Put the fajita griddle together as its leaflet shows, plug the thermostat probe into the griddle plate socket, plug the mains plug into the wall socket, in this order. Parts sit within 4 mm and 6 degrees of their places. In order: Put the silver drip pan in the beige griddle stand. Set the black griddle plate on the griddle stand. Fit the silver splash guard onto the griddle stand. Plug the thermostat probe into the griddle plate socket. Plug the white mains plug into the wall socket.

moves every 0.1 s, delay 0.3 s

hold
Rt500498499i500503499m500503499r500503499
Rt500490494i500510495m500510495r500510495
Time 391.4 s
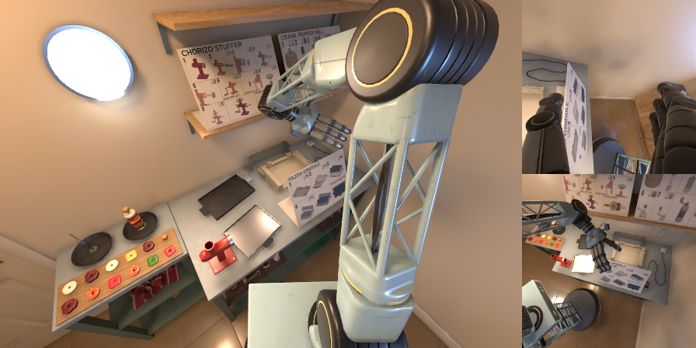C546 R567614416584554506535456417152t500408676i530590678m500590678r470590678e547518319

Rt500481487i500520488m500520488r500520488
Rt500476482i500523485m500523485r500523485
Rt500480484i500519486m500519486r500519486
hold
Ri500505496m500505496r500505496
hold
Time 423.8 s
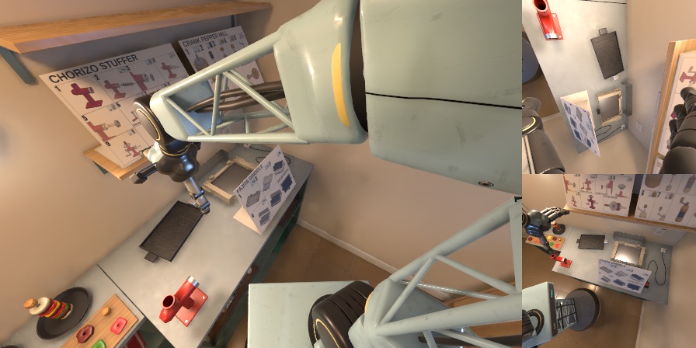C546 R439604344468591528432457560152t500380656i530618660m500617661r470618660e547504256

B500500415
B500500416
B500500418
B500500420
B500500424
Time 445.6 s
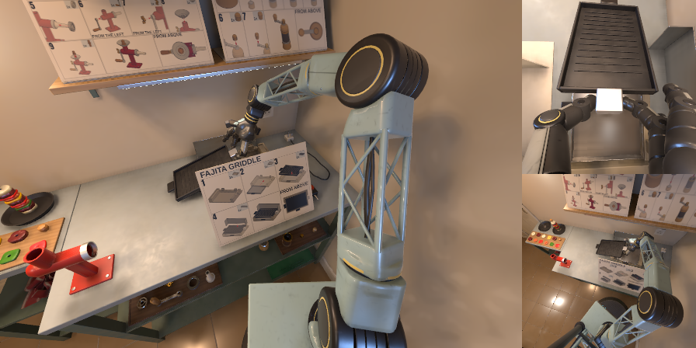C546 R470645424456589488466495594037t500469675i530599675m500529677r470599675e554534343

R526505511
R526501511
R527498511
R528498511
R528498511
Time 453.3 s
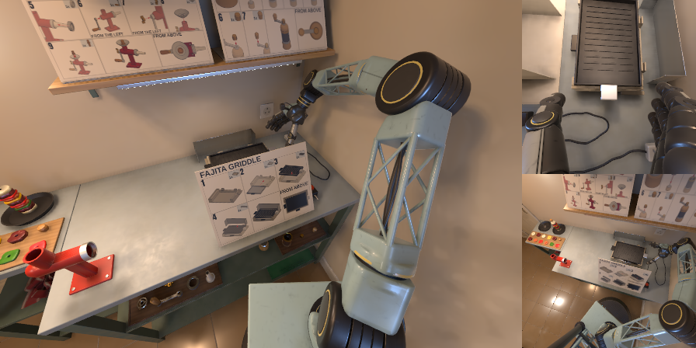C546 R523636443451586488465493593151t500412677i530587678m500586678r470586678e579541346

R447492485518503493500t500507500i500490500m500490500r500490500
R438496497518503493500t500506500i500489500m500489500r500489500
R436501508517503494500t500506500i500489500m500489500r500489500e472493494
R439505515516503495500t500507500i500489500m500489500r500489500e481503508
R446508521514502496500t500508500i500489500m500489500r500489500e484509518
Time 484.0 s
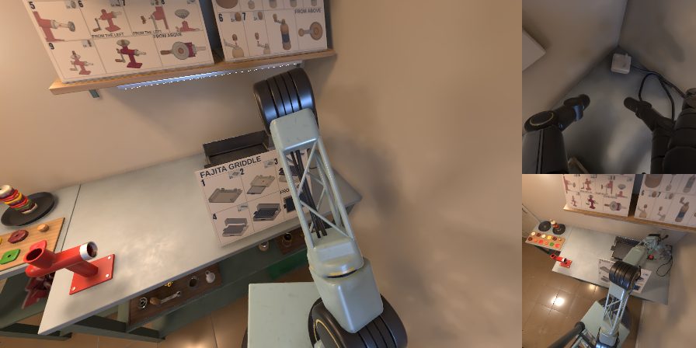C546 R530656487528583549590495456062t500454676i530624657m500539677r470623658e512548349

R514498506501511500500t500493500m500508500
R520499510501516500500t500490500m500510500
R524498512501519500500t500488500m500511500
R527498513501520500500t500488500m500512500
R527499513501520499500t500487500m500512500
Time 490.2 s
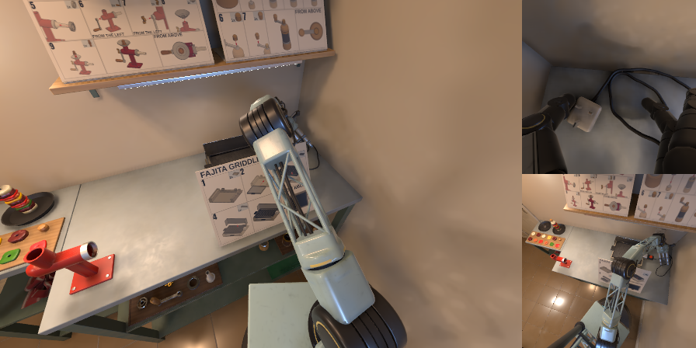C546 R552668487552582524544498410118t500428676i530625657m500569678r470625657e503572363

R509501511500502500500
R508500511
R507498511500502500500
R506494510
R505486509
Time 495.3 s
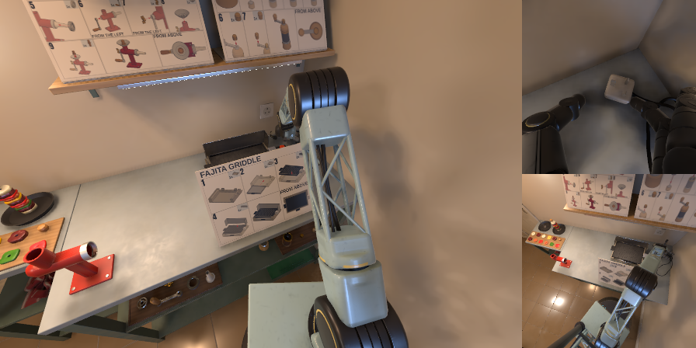C546 R536670491508580559600496492077t500447676i530620661m500547678r470622660e531548356

Rt500491501i500505496m500532506r500506495
Rt500483503i500507494m500534507r500507494
Rt500486502i500507493r500505495
R501501501t500489501i500508492m500507500
Ri500507493r500505496
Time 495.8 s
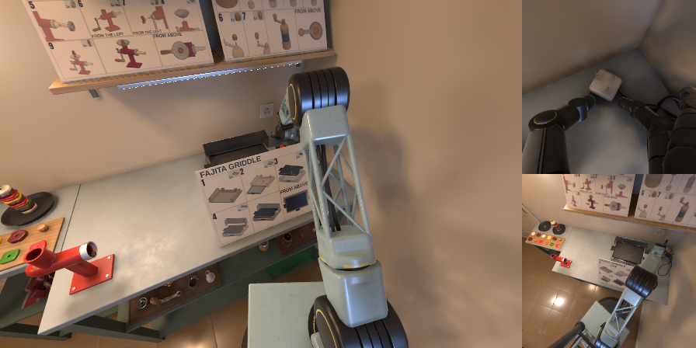C546 R536670491508581559600496492049t500461675i530619662m500533677r470620661e531548356

Ri500506495m500503500
R501501500t500497500i500506495r500504496
R502501500m500501500r500501499
Rt500499500i500506496m500500501
Rt500501500m500499500
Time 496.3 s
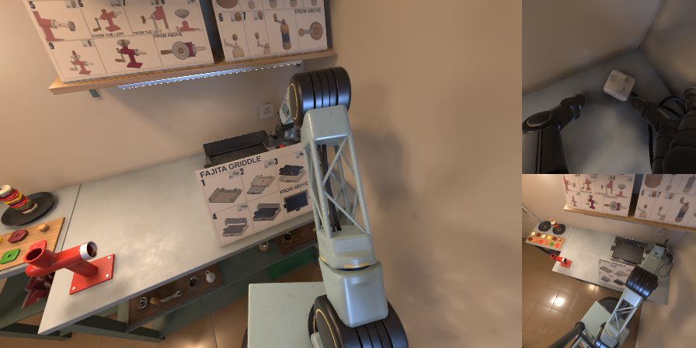C546 R536670491507581559600497492077t500448676i530621659m500549678r470624658e531548356

Rt500502500m500498500
Rt500503500i500508493m500498500
Ri500509491m500498500
Rt500504500i500509491m500498500
R503500500500502499500t500502500i500508492m500501500
R502499501500506499500i500504496m500501500
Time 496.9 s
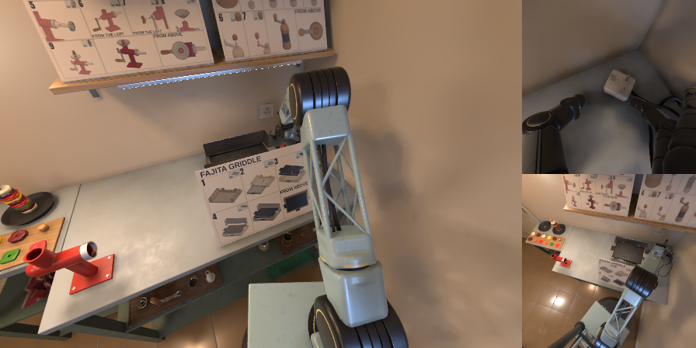C546 R535670491507581559600497492076t500448676i530622659m500547678r470625657e531548356

R502498503500511499500t500503500i500504496m500499500
R503497505500516499500i500501499m500495500r500499501e464512500
R504498506501519499500t500510499i500499501m500483498r500495504
R502499507501520499500t500522496i500496504m500467492r500493506
R501500507501520499500t500525495i500492507m500466490r500493506
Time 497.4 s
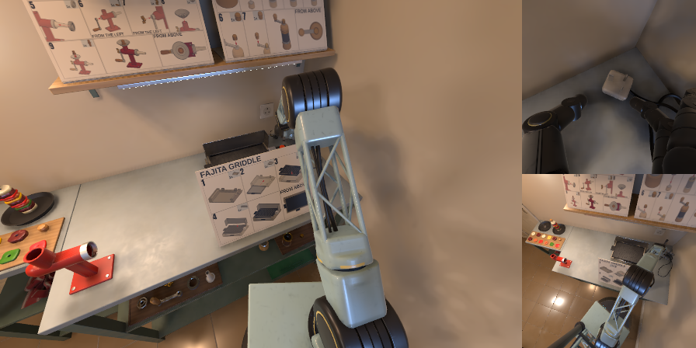C546 R536670492512581558599497484073t500450676i530624658m500547678r470625657e525550355

R500500507501520498500t500498501i500503497m500510502r500504497
R501501505502517498500m500523506e472524505
R500502503501512498500t500488502m500525505e485516504
R502501502501507499500t500494501m500510502
Rt500498500m500502500
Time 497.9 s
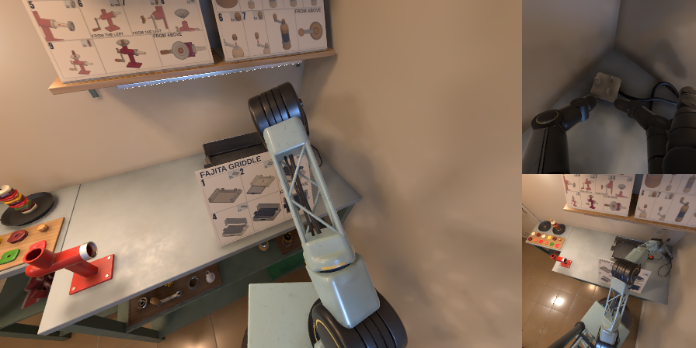C546 R538669495531580552588497453030t500467674i530618663m500520673r470619662e507560357

R499501500m500498500
hold
hold
R501500500
R502500500
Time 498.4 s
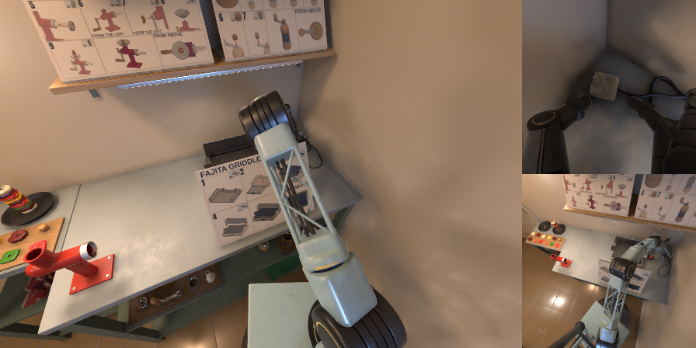C546 R538670496538579549582496443061t500457676i530625657m500541678r470623658e503565358

R502500500500501500500t500499500m500501500
R500499501499501501500t500495500m500505500
R498498502497502502500t500491500m500508500
R500497502498503502500t500489500m500510500
R500498502499503501500t500488500m500511500
R502499501500505500500t500488500m500512500
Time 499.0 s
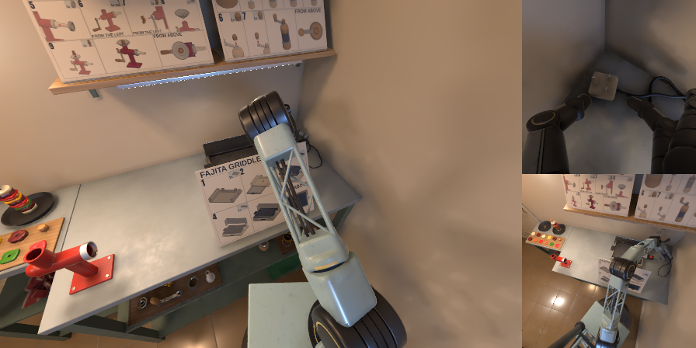C546 R538670496538579548581496442062t500456676i530625657m500542678r470623658e503565359

R504499502500506500500t500490500m500510500
R505499502500508500500
R506499502500508500500
R506500502500507500500
R507501502500506500500
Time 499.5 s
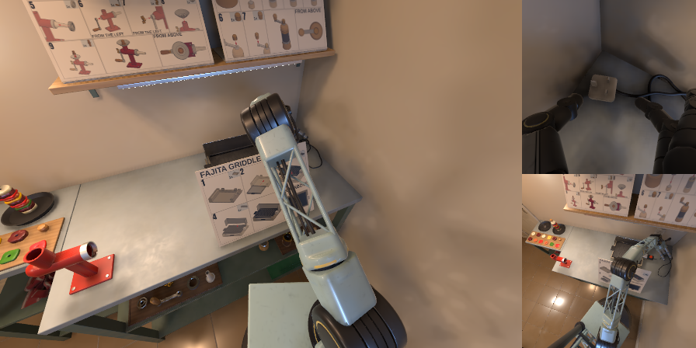C546 R539669497540581544577497436094t500441676i530625657m500558678r470623658e504567360

R505500501500504500500
R503501500
hold
Rt500503500m500499500
Rt500507500m500496500
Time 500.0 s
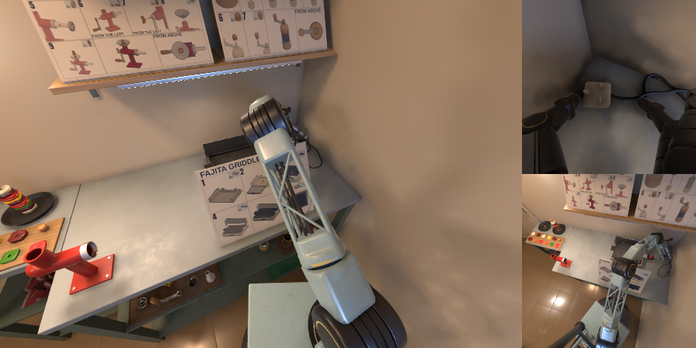C546 R542669498544581539569497428100t500438676i530625657m500561678r470623658e503572363

Rt500510500m500493500
Rt500510500m500490500
Rm500489500
R501500500t500505500m500488500
Rm500495500
Rt500499500m500495500
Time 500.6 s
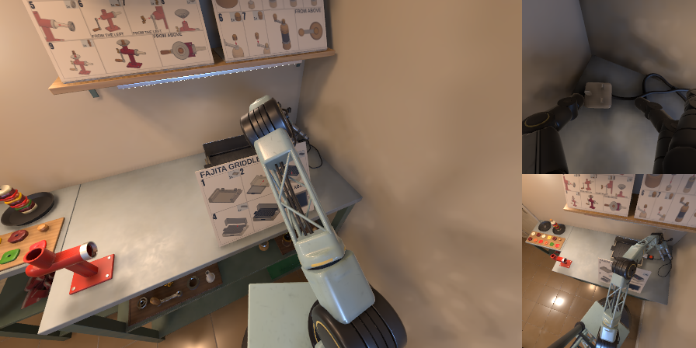C546 R542669498544581539569497428085t500446676i530625657m500554678r470623658e503572363

Rt500508499i500498502m500489498r500500499
Rt500520497i500493506m500471493r500497502
Rt500533492i500493506m500456484r500494505
Rt500500501i500502498m500509502r500503497
Rm500519504r500508493
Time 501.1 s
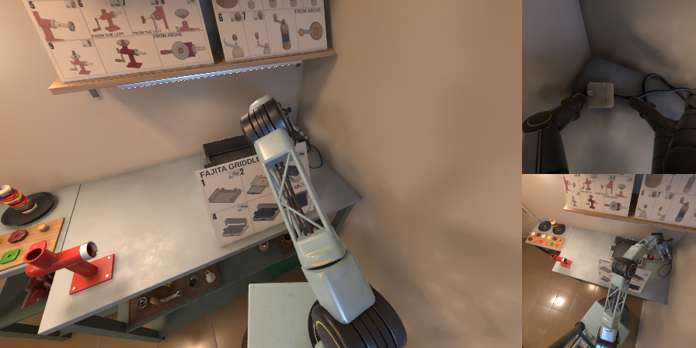C546 R542669498544581539569497428070t500449676i530625657m500543678r470623659e503572363

Rt500493502m500521504r500510491
Rt500496501m500509501
Rm500501500r500505496
Rm500497500r500505496
hold
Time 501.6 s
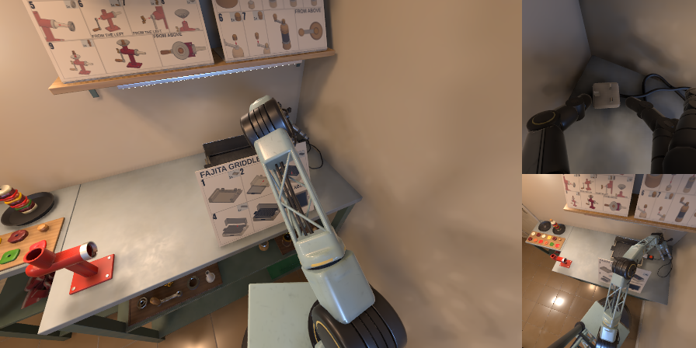C546 R542669498544581539569497428063t500456676i530624657m500542678r470620661e503572363

Rt500500499r500501499
R500500499r500501499
hold
hold
R501500500
hold
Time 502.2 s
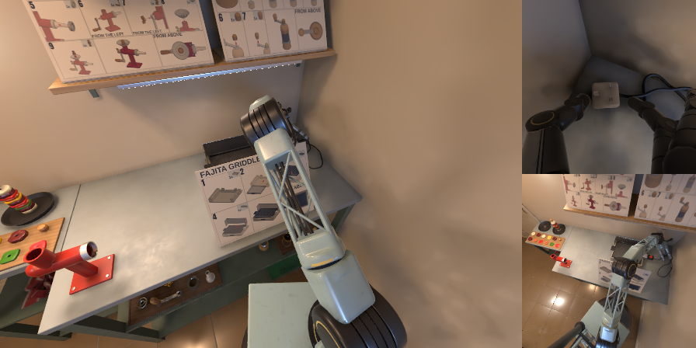C546 R542669497544581539569497428065t500455676i530625657m500543678r470624658e503572363

R501500499
hold
hold
hold
R499501500
R498501501t500502500m500498499r500501499
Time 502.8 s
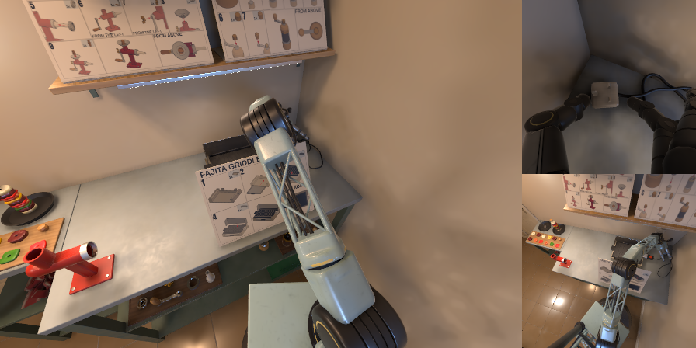C546 R542669497544581539569497428064t500455676i530625657m500542678r470624658e503571363

R497501501t500505500m500494499
R497500501m500495500
Rt500505500m500495500
Rt500505500m500496500
Rt500505500m500495500
Rt500505500m500495500
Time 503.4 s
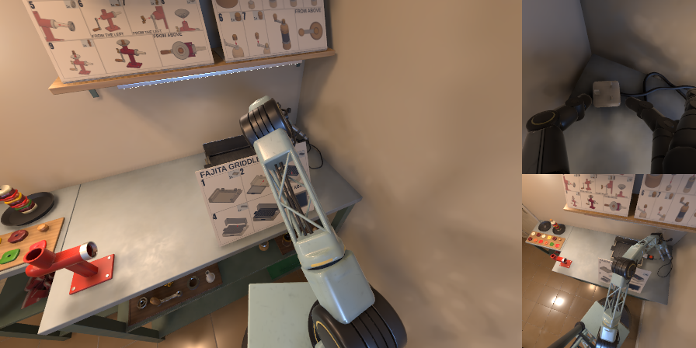C546 R541669497544581539569497428057t500458676i530625657m500538678r470623659e503572363

Rt500505500m500495500
Rt500499500m500495500
Rt500502499i500499501m500496499
Rt500506499i500495504m500492498r500499501
Rt500510498i500493506m500488497r500495504
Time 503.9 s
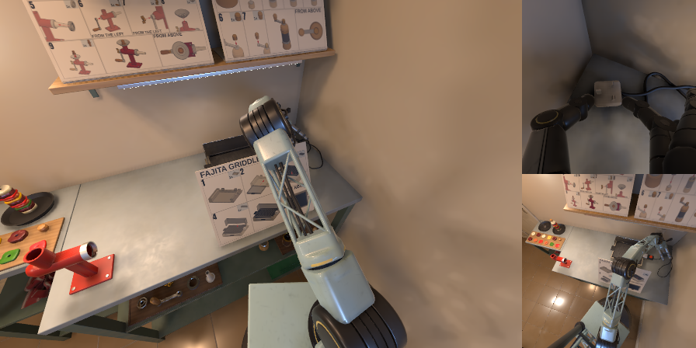C546 R541669498544581539569497428046t500464676i530625657m500533678r470623659e503572363

Ri500492506r500491507
Ri500492506r500491507
Ri500492506m500488497r500492506
Ri500492505r500492505
R500494498i500492505r500492505
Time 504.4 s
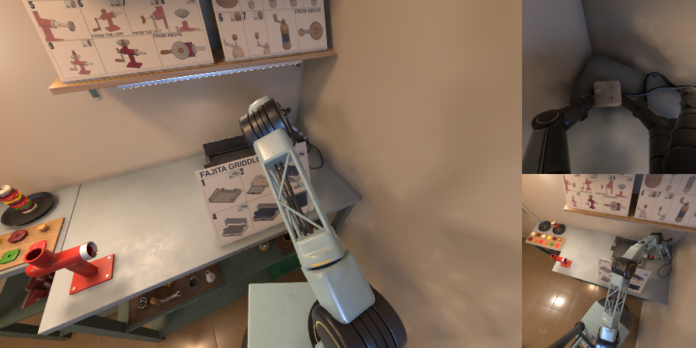C546 R541669498544581539569497428044t500464676i530617663m500531678r470616664e503572363

R500484495i500492505r500493505
R502472489499498497500i500492505r500492505e501479488
R507464482496494492500i500492505r500496502e504470482
R510463473494491491500i500492504r500501499e511460477
R509469464492489494500r500499500e513455472
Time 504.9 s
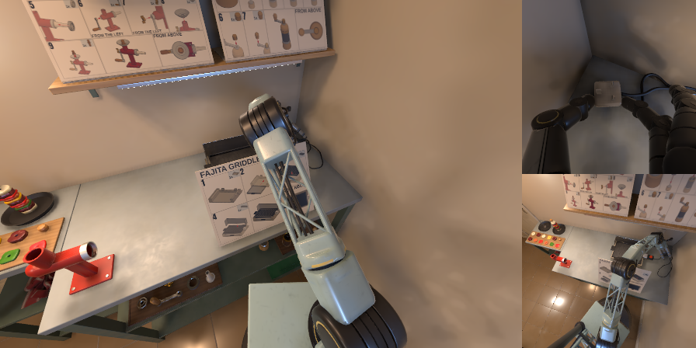C546 R541666496544581539569496428044t500464676i530605671m500531678r470606671e503570362

R508475457491489496500i500496502r500497501e513454469
R505480451490488499500
R504483446488488501500r500496502
R505486443485488503500i500499500r500495502
R504489443483487504500
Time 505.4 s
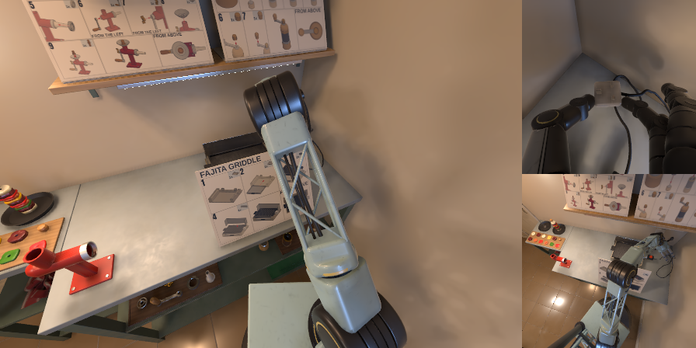C546 R545650480547580538580481443043t500464676i530596676m500531678r470600674e507551349

R504492443480487505500
R505494444478487506500
R505497449475486506500
R506500455474486506500
R507502464472487505500
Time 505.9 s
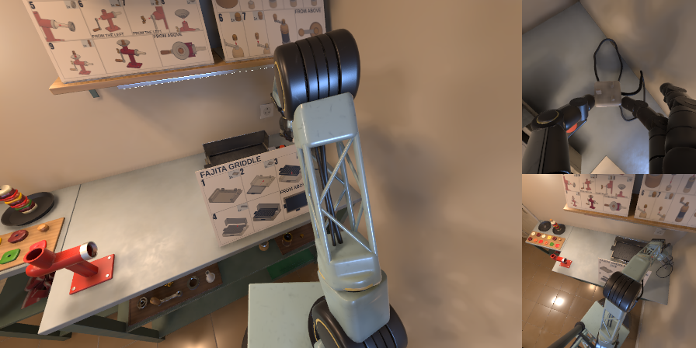C546 R547645451534591525591474469043t500464676i530594676m500531678r470595676e521530333

R507504471472488504500
R508507481471489503500
R509508487471489503500
R511510495471489501500
R511511501471489500500e506545549
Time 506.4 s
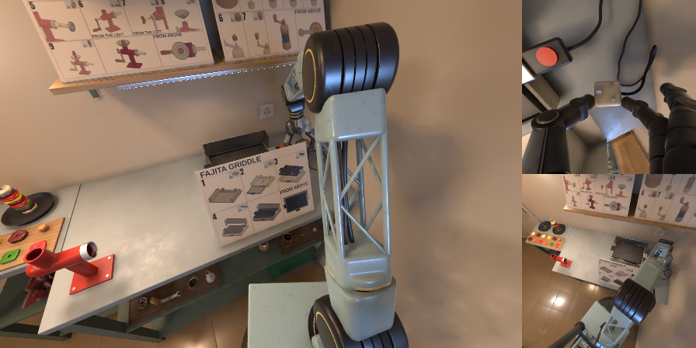C546 R550645430526596490597475504043t500464676i530595676m500531678r470595676e532527332

R511511506472490499500
R511512510473491498500
R508510509479492498500
R505508507485494499500
R503504503491497499500
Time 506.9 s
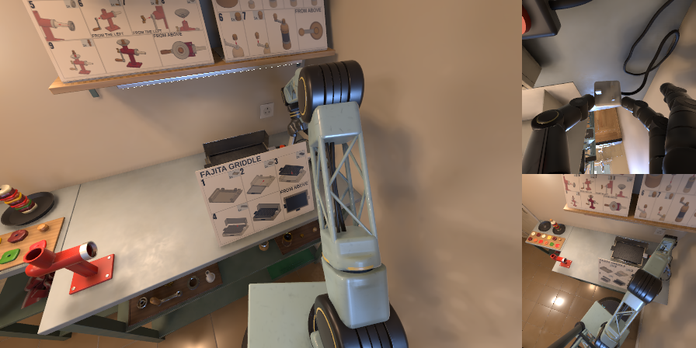C546 R555649428531582452593484532043t500464676i530595676m500531678r470595676e535544353

hold
hold
hold
R501500500
hold
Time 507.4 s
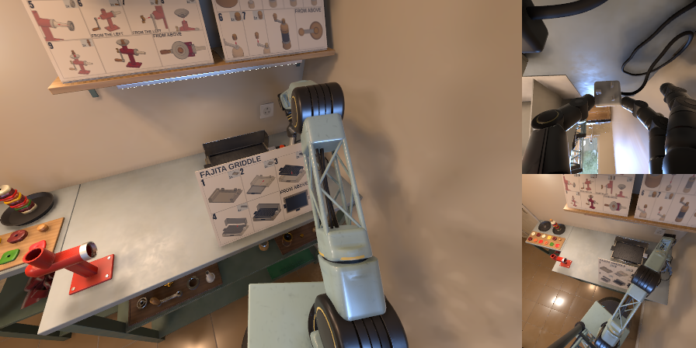C546 R557652430536571440590489541043t500464676i530595676m500531678r470595676e534559364

hold
Re492500499
Re484502499
Re479504499
Re479505499
Re478505499
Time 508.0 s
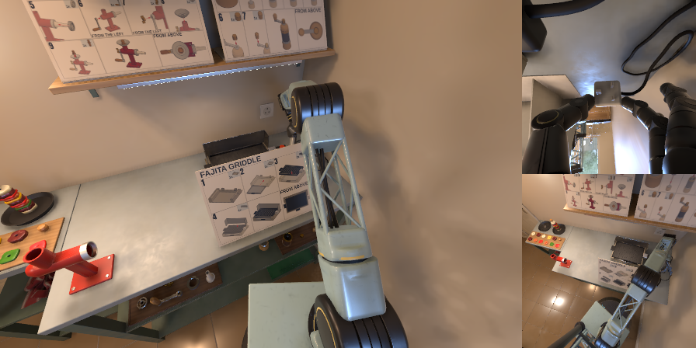C546 R557652430536571440590489541043t500464676i530595676m500531678r470595676e533560365

Re478506499
Re479508499
Re479509499
R501500500e479509499
Re479510500
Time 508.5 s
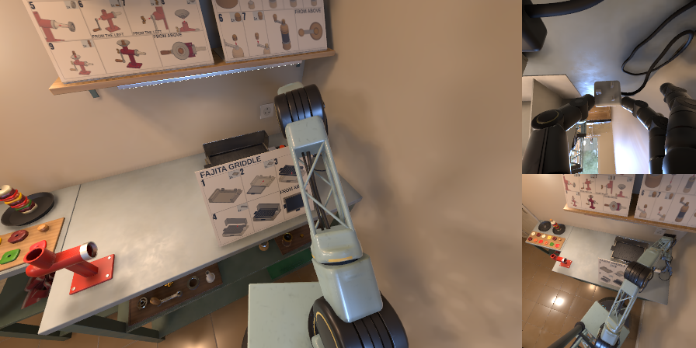C546 R557652431536571440591489541043t500464676i530595676m500531678r470595676e523562364

Re479511500
Re479512500
R500499500500500499500e480513500
Re481514500
R500500500e481515500
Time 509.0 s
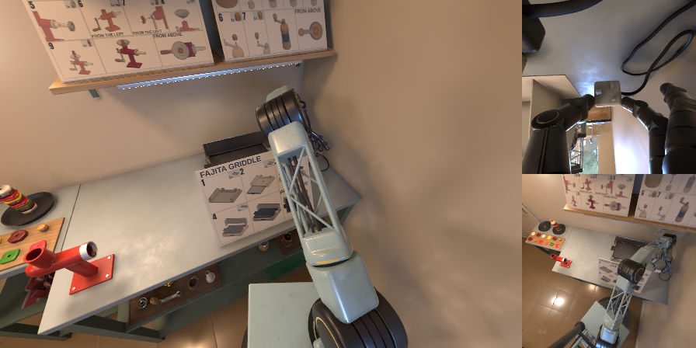C546 R557652431536571440591489541043t500464676i530595676m500531678r470595676e513567364

Re486511500
hold
hold
hold
hold
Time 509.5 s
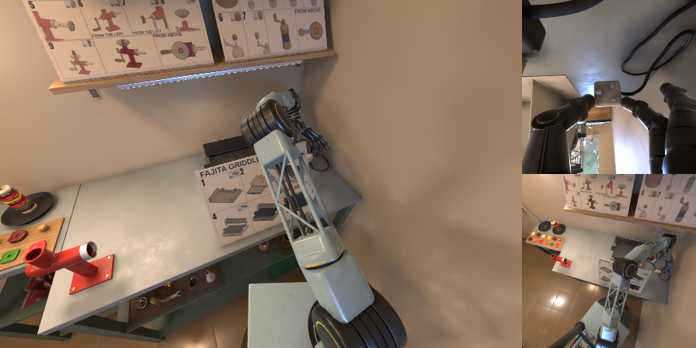C546 R557652431536571440590489541043t500464676i530595676m500531678r470595676e504573364

R499507503
R499515506500500501500
R498522508
R499522507
R499521504
R500517502
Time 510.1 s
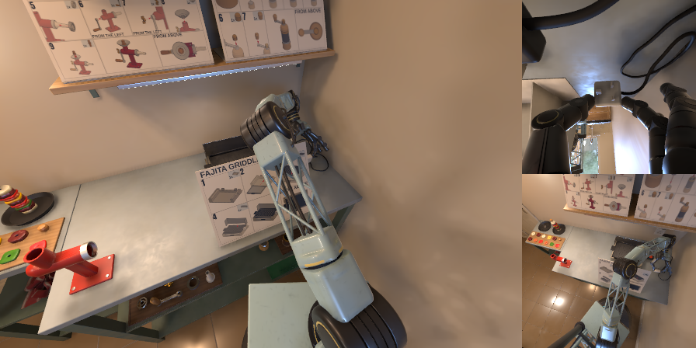C546 R556654432536571440590489541043t500464676i530595676m500531678r470595676e504575365

R501511500502500501500
R500507500
hold
R500503500
hold
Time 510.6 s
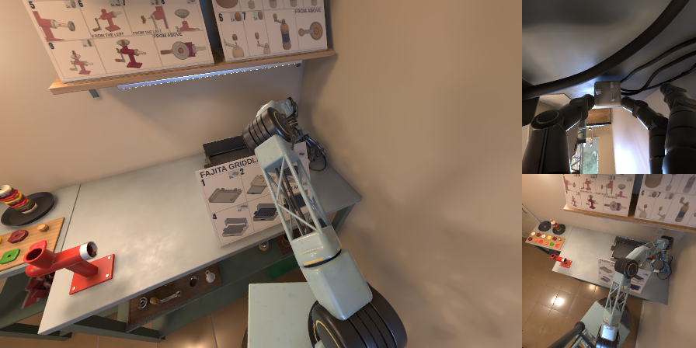C546 R556664434536572440591490541043t500464676i530595676m500531678r470595676e504581368

hold
R500502500505498502500
R500502501511497505500
R500500500515495507500e500458477
R500499500517494508500e506451474
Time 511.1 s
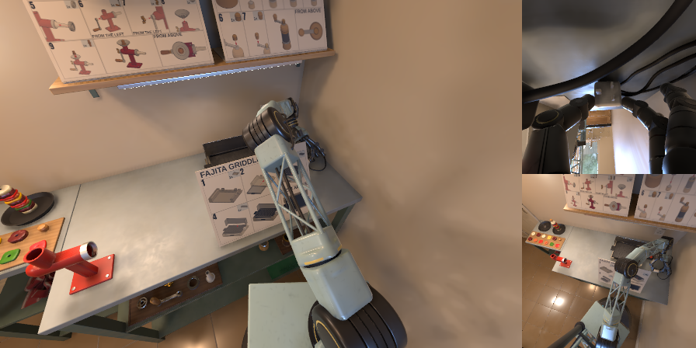C546 R556664434535573441590490541043t500465676i530595676m500531678r470595676e504580368

R500499500518494508500e515446471
R499500499518494509500
R500500499518494510500
R499501499518495510500
R500501499518495510500
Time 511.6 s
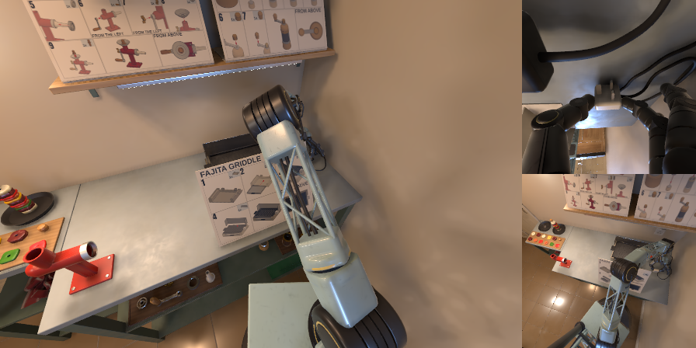C546 R556664435529589465588489546043t500464676i530595676m500531678r470595676e506561358

R501502498517495510500
R501502497517494510500
R501503498517494510500
R501504498517495511500
R502505498517495511500
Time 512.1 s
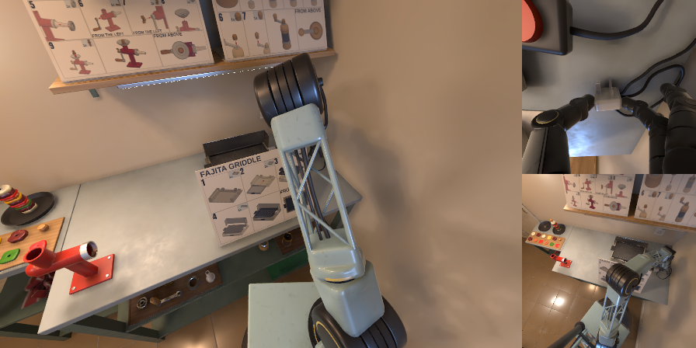C546 R555664435516599495585489552043t500464676i530595676m500531677r470595676e513541343

R502505498517495511500
R502505497517495511500
R502505498516495511500e540485487
R502505498515496510500e535489491
R501505499513496509500e533493495
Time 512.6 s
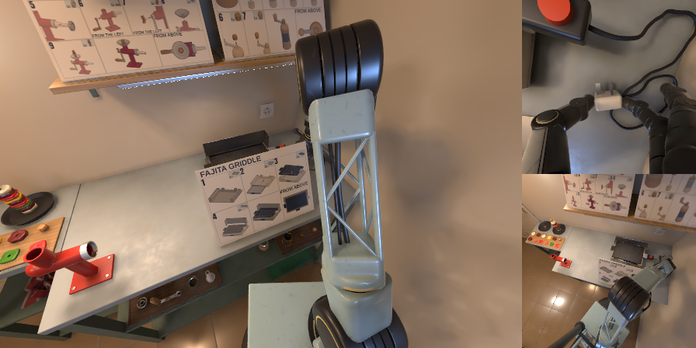C546 R555665435498597525582487556043t500464676i530595676m500531677r470595676e528527332

R502505499511496508500e533496497
R502505500511496508500e531499499
R501506500511497508500e530501501
R502506500511497508500e530502503
R502506500511496508500
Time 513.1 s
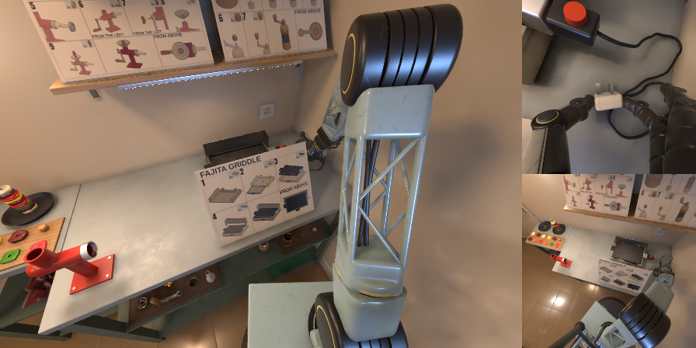C546 R555666434482587545579486559044t500465675i530595676m500531677r470595676e545522327

R501506501513496509500
R501506501515496511500
R501506502517497512500
R502506502517497512500
R502506502518497512500
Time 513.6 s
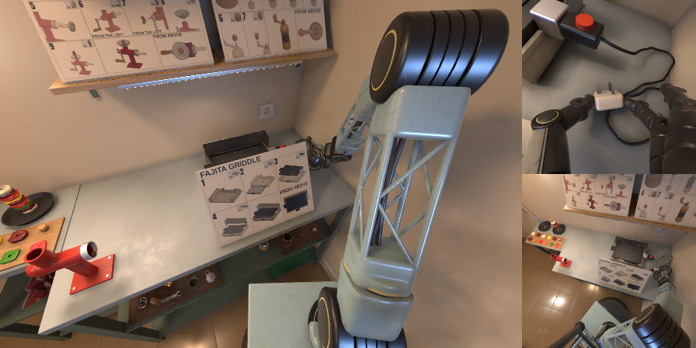C546 R556667434467574559578485561044t500465675i530595676m500532678r470595676e558522327

R502506502518497512500
R503505502516498511500
R502503501514498509500
R502501501510499506500
hold
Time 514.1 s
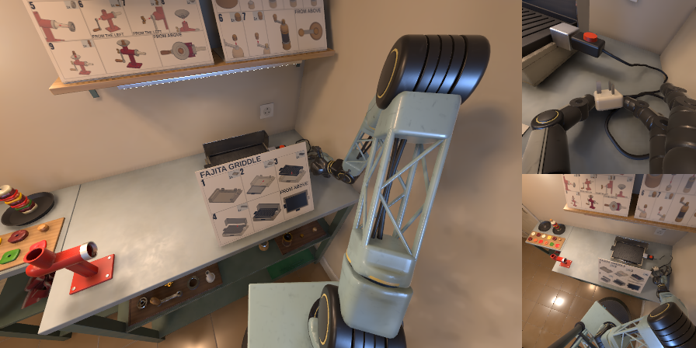C546 R556668434452547574577483561044t500465675i530595676m500532678r470595676e568530336

R502500501
R502499501501500501500
hold
hold
R499500500
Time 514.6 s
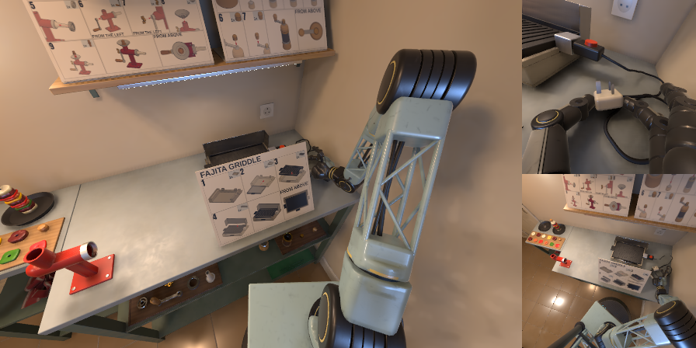C546 R557669434448535578578482560043t500465675i530595676m500531678r470595676e574536343

hold
R499496500496500497500
R499491501491500494500
R497489501487500491500
R496492502484501490500
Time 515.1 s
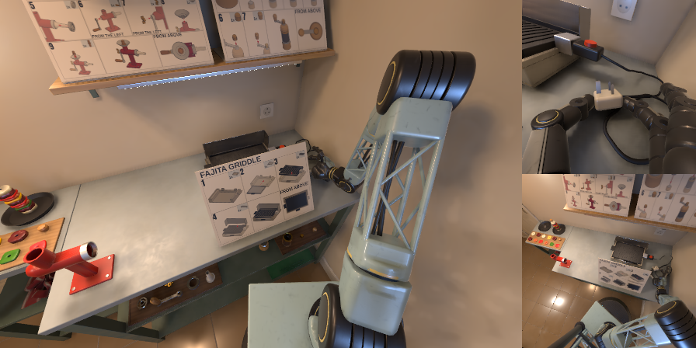C546 R556669434448535578578483560044t500464676i530595676m500531678r470595676e574537343

R495494503483501489500
R495493503483501488500
R496495503484501488500
R496495503485501489500
R495496503486501490500
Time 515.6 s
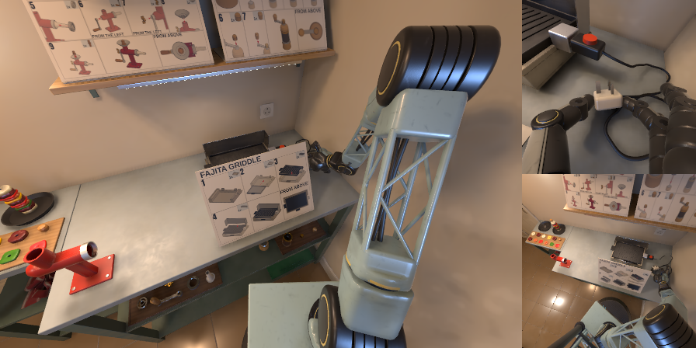C546 R555665435455560566576486564044t500464676i530595676m500531678r470595676e565527333

R496497503487501491500
R496497503487501491500
R495498503488501491500
R494498503488502490500e470502503
R494499502488503489500e471504503
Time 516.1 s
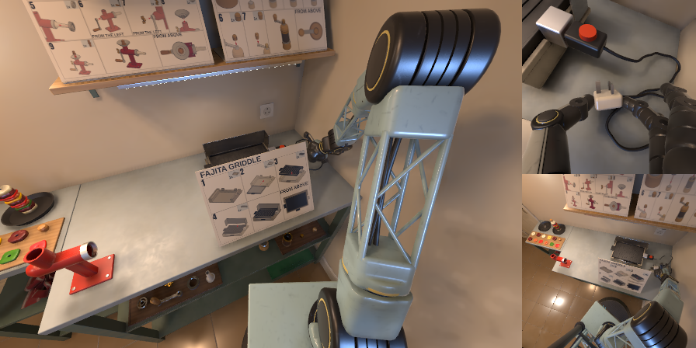C546 R553664436468581549575489566044t500464676i530595676m500531678r470595676e556522327

R494499502489504487500e468504503
R493500502490505485500e463506504
R492500503491506484500e459508506
R493501503491507483500e458511508
R494501502492506485500e460513508
